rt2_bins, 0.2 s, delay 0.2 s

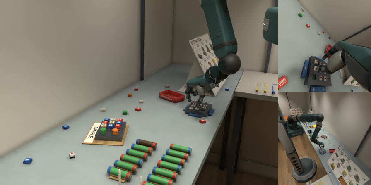R 373 -196 51, 9 -22 -97, 91 -38 17, 13, tips 15 27 124, 15 67 125, 6 44 74. Base. Camera 163 833 426, 39 -87 -31, -91 -41 1

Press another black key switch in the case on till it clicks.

0 128 128 125 128 128 128 220 128 128 128 128 128 128 128 128 128 128 128 128
